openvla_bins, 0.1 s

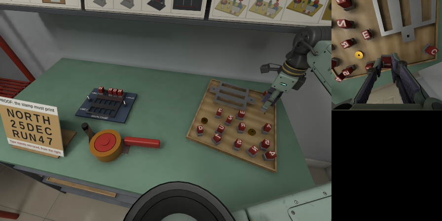R 401 -30 598, 0 65 76, 64 -59 50, 21. Base. Head 12 49. Camera 1336, 0 -65 -76

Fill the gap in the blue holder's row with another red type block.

106 123 130 128 149 152 33 128 128 128 128 128
